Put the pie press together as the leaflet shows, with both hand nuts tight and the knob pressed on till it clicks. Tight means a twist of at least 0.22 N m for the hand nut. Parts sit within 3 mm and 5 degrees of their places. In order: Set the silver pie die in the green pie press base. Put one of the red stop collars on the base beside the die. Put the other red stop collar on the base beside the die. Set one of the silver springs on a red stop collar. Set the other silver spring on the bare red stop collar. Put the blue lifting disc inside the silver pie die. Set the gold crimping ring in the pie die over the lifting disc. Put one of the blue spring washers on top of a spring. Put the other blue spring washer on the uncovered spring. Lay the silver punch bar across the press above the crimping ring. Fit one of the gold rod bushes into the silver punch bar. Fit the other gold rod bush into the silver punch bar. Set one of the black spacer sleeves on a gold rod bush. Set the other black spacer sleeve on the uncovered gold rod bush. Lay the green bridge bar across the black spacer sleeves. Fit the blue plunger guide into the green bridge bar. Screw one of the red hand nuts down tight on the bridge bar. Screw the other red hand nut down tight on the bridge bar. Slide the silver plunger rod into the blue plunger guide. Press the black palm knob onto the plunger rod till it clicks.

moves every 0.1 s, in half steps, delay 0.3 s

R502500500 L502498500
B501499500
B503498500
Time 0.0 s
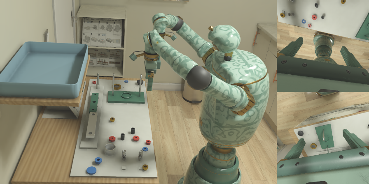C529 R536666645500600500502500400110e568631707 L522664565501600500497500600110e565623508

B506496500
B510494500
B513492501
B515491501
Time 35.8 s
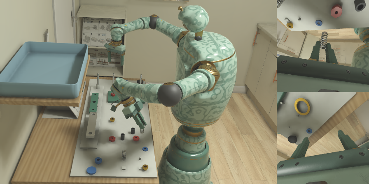C529 R477702705501600501412500548084e537642745 L520707542555581480533501594017e537639503

L499470620502458500500e466502542
L497468620502458500500e470524534
L497468618502460500500e470520538
L495466620502460500500e467500550
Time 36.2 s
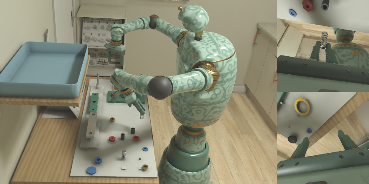C529 R477702705501600501412500548084e537642745 L520702567558581497504501600017e528637513

L495464620502460500500e469490554
L493464618502462500500
L493462616502462500500
L491462618500462502500
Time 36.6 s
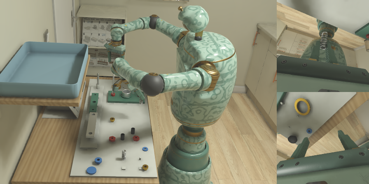C529 R477703705501600501412500548084e537642745 L518696592557581514475501597017e522638522

L491460618500462502500e477492564
L491462616502464500500e479496566
L491464608502466500500e485486564
L491468598502470502500
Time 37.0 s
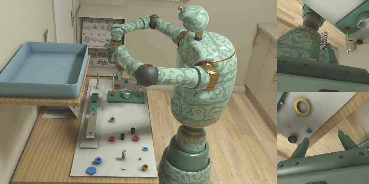C529 R477702705501600501412500548084e537642745 L517688616551582527451501587017e516634534

L493474572502476502500
L498484546502484500500
L498492522502492500500
hold
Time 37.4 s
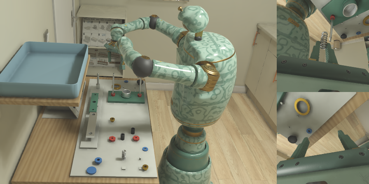C529 R477703705501600501412500548084e537642745 L514681638543582538432502574017e513631548

L500498502
hold
hold
hold
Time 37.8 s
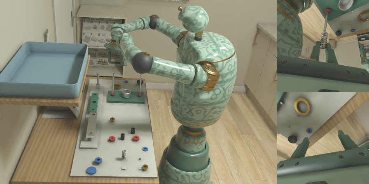C529 R477703705501600500412500548084e537642746 L514679644540582541427501569017e513630552

L510500508
L518502518
L524508526
L526514526502500500500
L518520516
L508522506
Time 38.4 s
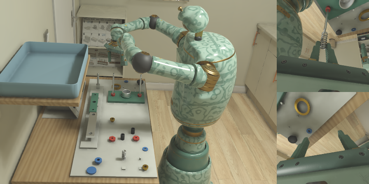C529 R477703705501600500412500548084e537642746 L515679646540582541427501569017e512630553

L500526500
L500530498
L500538498
L502548500
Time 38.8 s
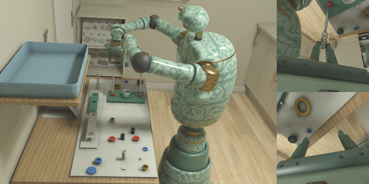C529 R477703705501600500412500548084e537642746 L519683649540581542427500569017e512632555

L502564500
L502578500
L500584500
L500584500
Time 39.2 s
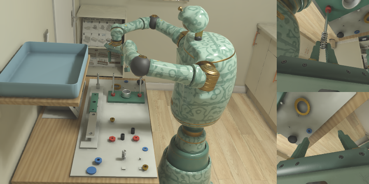C529 R477702705501600500412500548084e537642746 L519691649540581542427500569017e511636556

L502568500
L502552498
L500534500500498500500
L500522500500500500517
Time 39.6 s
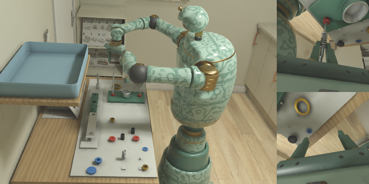C529 R477703705501600500412500548084e537642746 L519708649540581542427500569017e510647557

L500510500500500500500
hold
hold
hold
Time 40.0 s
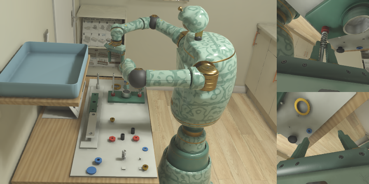C529 R477702705501600500412500548084e537642746 L519717649540581542427500569029e510652557

hold
L494492492
L486486480500502500500
L476482456500510500500
L473480436500520500508
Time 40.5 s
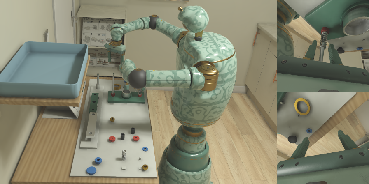C529 R477703705501600500412500548084e537642746 L519717649540581542427501569034e510653557

L481486416500536500500
L491494404500550500500
L495498396500558500500
L495498394498560500500
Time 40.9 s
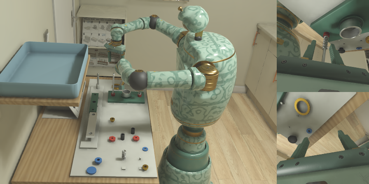C529 R477703705501600500412500548084e537642746 L514713639544581538434500575042e510652552

L495500394498560500500
L495500392498560500500
L493500392498560500500
L493498392498560500500
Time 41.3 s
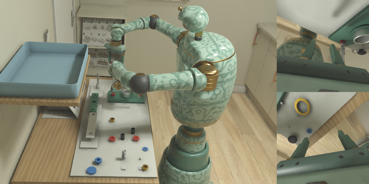C529 R477703705501600500412500548084e537642746 L512713618555582519468500595042e512652544

L491498394498558500500
L491498394498560500500
L489498394498560500500
L487498394498560500500
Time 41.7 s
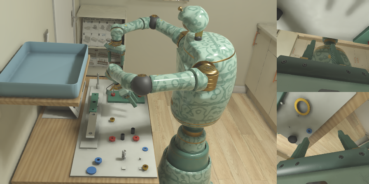C529 R477703705501600500412500548084e537642746 L511713596557582495510499600042e513650538

L487498394498560500500
L487500396498560500500
L485498394498560500500
L485498396498558500500e531486450
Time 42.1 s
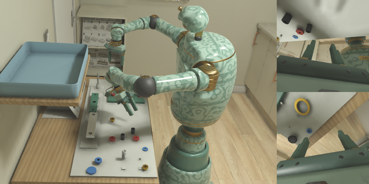C529 R477703705501600500412501548084e537642746 L508713574550582472549499587042e516648530

L485498396498558500500e537486446
L483498396498560502500e545492440
L483498398498560502500e553504435
L483498400498560500500
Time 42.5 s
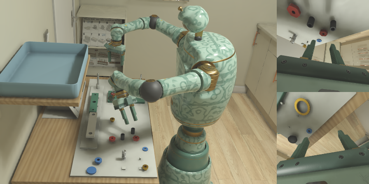C529 R477702705501600500412501548084e537642746 L505713552535582454580499560042e522646520

L483498402498558500500
L483498404500558500500
L485498410498554502500
L487498420498548502500
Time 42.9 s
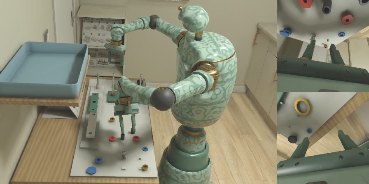C529 R477703705501600500412501548084e537642746 L502713531513582445598499521042e533647506

L491498442498536502500
L494498464498524500500
L498500484
L500500494
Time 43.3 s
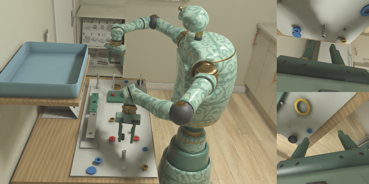C529 R477702705501600500412500548084e537642746 L499712514492582444599499485042e550655494

hold
L500498500
L500500500
L500506500
L500516500500502500500
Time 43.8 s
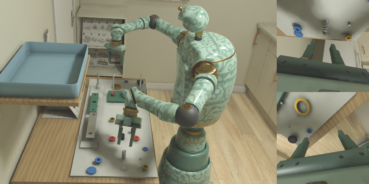C529 R477703705501600500412500548084e537642746 L498712510488582444598499478042e556656491

L500532500
L500544500
L502544502
L502536502
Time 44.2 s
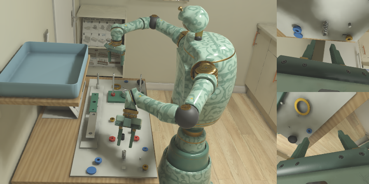C529 R477702705501600500412500548084e537642746 L498715510488582444597499477042e555656491

L502524500
L500516500
L500508500
hold
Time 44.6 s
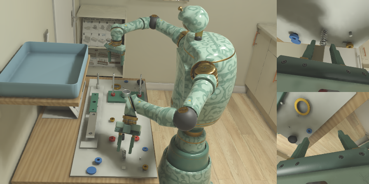C529 R477703705501600500412500548084e537642746 L498723511488582444597499477042e555660492

hold
L502498500500500502466
hold
L500500500500500500500
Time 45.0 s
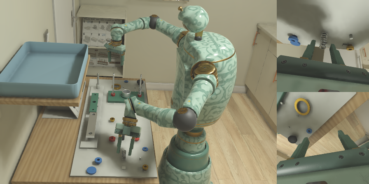C529 R477702705501600500412500548084e537642746 L498725510488582444597499477042e554661492

L500500500
hold
hold
L500486500
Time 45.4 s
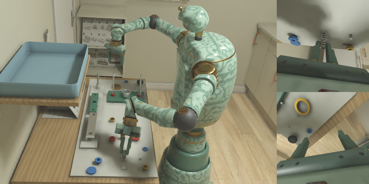C529 R477702705501600500412500548084e537642746 L498725511487582444597500477017e555661492

L500470502
L500448510500504500500
L498436524500508500500
L493440556500520500500
L489456588500530500500
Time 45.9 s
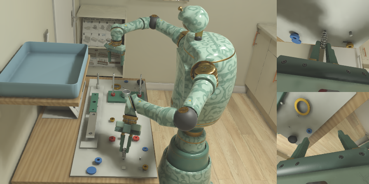C529 R477703705501600500412500548084e537642746 L498721511487582444597500477017e555660492

L485466608498536500500
L485470614500538500500
L487472614500538500500
L487472612500538500500
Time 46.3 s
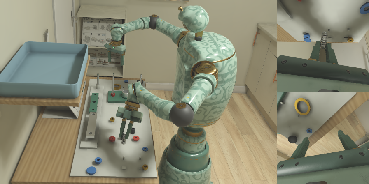C529 R477702705501600501412500548084e537642745 L496710524478582447592500461017e551656493

L485470614500538500500
L487470614502538500500
L487470612502538500500
L487468616500540500500
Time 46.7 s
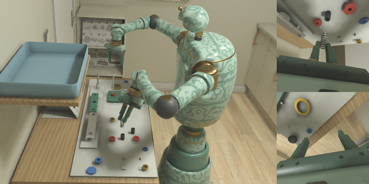C529 R477702705501600501412500548084e537642745 L493704548464582455578500437017e537654503

L487468616500540500500e449498571
L489470616502540500500e455504576
L489472614502538500500e461508574
L487470616502538502500e465508576
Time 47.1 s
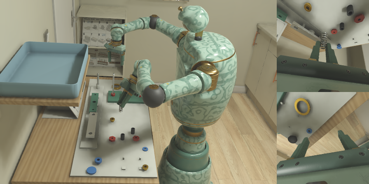C529 R477702705501600501412500548084e537642745 L490697572453582466558499418017e524650516

L489470614500538502500e469514576
R502500500 L489470614500540500500e475520578
L489470616502540500500e479524580
L489468614502538502500e485528580
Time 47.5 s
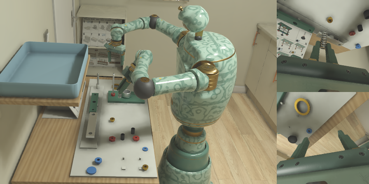C529 R477702705501600501412500548084e537642745 L487692596446582480534500406017e515651532

L491470612502538502500e489534582
L489470614502538502500e495534584
L491474606502536500500e501532580
L491474592502532502500e505526572
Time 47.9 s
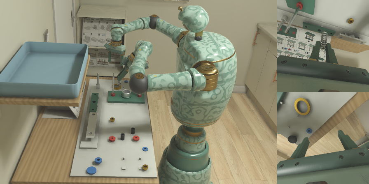C529 R477703705501600501412500548084e537642746 L485685620443582496506499400017e511654549

L493480568502524502500e505522554
L496490542502516502500
L498494518
L500498504500502500500
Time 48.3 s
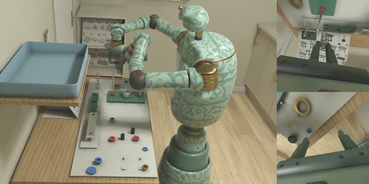C529 R477703706501600500412500548084e537642745 L483680641444582510482500402017e510660566

hold
L500500500
L498500500
L490500502
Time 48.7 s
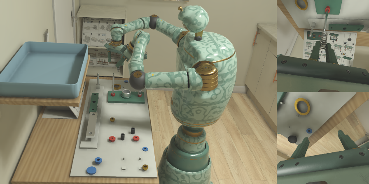C529 R477703705501600500412500548084e537642746 L483679645444582513477500403017e511661571

L480502504
L472510508
L470516508500500500500
L480520504
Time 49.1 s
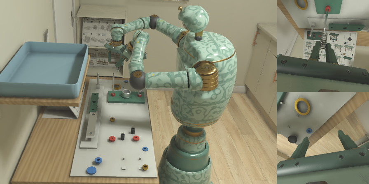C529 R477703705501600500412500548084e537642746 L481679645444582513477500403017e511662571

L492522502
L500526500
L502530500
L502540500
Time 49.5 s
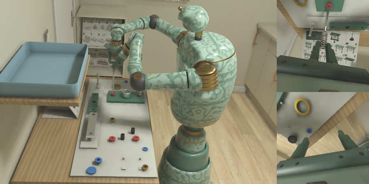C529 R477703706501600500412500548084e537642746 L476683647445582513477500403017e512665573

L502548498
L502564498e514546494
L502578498e518552492
L502584500e518550492
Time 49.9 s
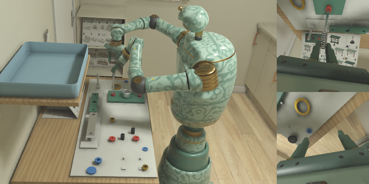C529 R477703705501600500412500548084e537642746 L476690647444582513477500403017e513669572

L502582500500500500500
L502570498
L502550498
L502532500
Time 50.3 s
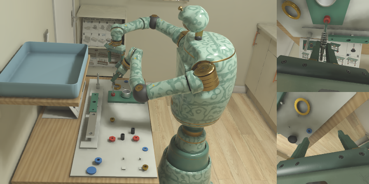C529 R477703705501600500412500548084e537642746 L476707647445582513477500403017e516679571

L502520500500500500516
L502508500
hold
hold
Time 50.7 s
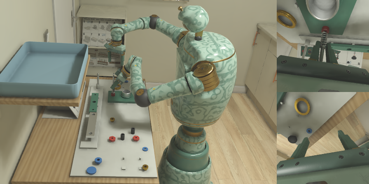C529 R477703705501600500412500548084e537642746 L476717647444582513477500403018e518685569

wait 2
L512494496
L526490492
L546486480500498498500
L556484467
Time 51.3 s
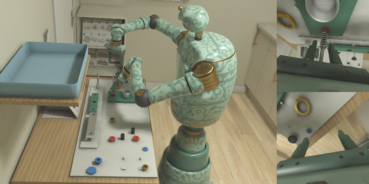C529 R477703705501600500412500548084e537642746 L477717647445582513477500403033e519685569

L541486436500492494500
L515492410500486490532
L493498392498484486500
L485502384498484486500e511498412
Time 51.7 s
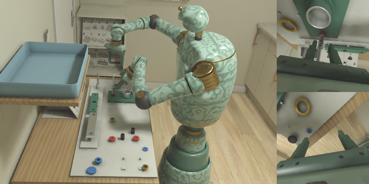C529 R477703706501600500412501548084e537642746 L485715643445582513478501403033e519687566

L483502386500482486500e517496412
L483502384500482486500e519492412
L481502384498482486500e521486414
L481502384498482486500e525486418
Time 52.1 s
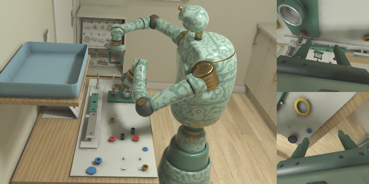C529 R477703705501600500412501548084e537642746 L485714623451587508488502401065e520687549

L481500384500482486500e531482422
L483502388500484486500e533482428
L483500386500484486500e535480432
L483502388498482486500e535482438
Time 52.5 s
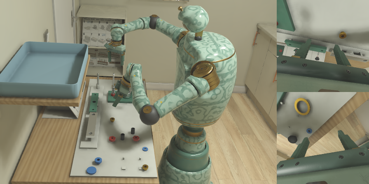C529 R477703705501600500412500548084e537642746 L481714599459591502501503400065e525685531

L483502386498482486500e533480444
L483502388500484486500e533482450
L483500386500484486500e532482456
L483502388500482488500
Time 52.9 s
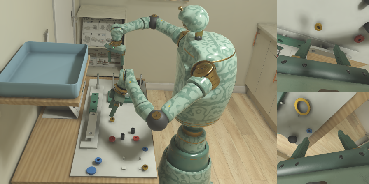C529 R477703705501600500412500548084e537642746 L478715575468595498513502401065e532681517

L485504390500482488500
L483506390502484488500
L483506392504484488500
L483510390504484488500
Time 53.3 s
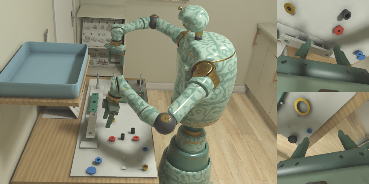C529 R477702705501600500412500548084e537642746 L474715552478597495525501403065e539678508

L483510390502484490500
L483512390502484490500
L483512392504484490500
L483512392504484490500
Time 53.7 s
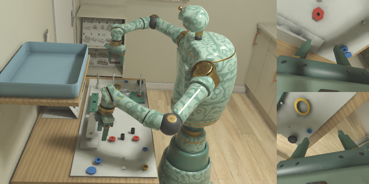C529 R477703705501600500412500548084e537642746 L470717529487599496536501407065e543675503

L483510400504484490500
L485510414502486492500
L489506436500490494500
L494504462500494496500
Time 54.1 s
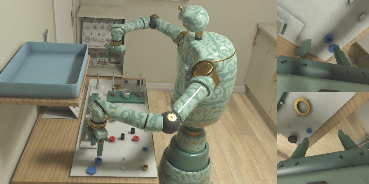C529 R477703705501600500412500548084e537642746 L467720506496600498547501412065e541673504

L496500482
hold
hold
hold
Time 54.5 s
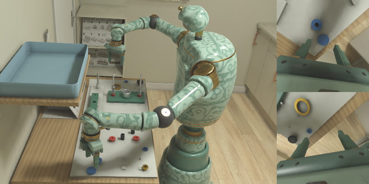C529 R477703705501600501412500548084e537642746 L465722492501600501553500415065e534669508

hold
hold
L500512500
L500526500
